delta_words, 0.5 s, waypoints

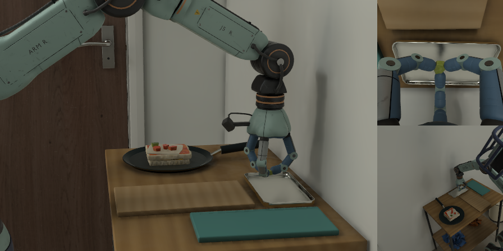R 171 413 1251, -1 100 0, 36 0 93, 15, tips 0 -16 132, 13 8 132, -12 7 132. Base. Camera 457, 0 24 97, 100 0 0

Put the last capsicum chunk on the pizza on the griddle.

R left 12 up 6 away 16 ccw 1 close 15t500502500i497498499m503498499 B500500500
